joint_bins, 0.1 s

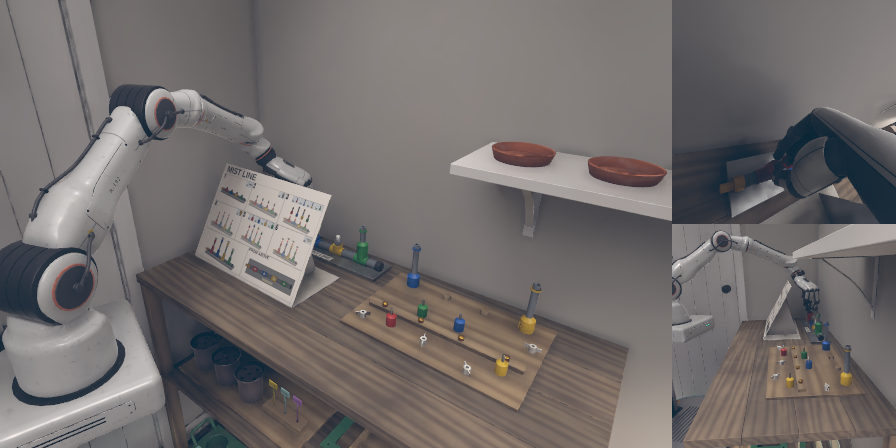R joints -38 46 67 -58 66 65, 723 378 110, -1 0 -100, 90 -43 0, 12, tips 20 48 177, 34 82 177, 8 80 178, -14 61 79, -31 59 72. Torso joints 488. Base. Camera 110 -726 639, 52 74 -41, 82 -57 2

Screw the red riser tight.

133 121 141 146 98 102 43 128 128 129 128 128 128 128 128 128 128 126 134 129 126 133 128 128 128 128
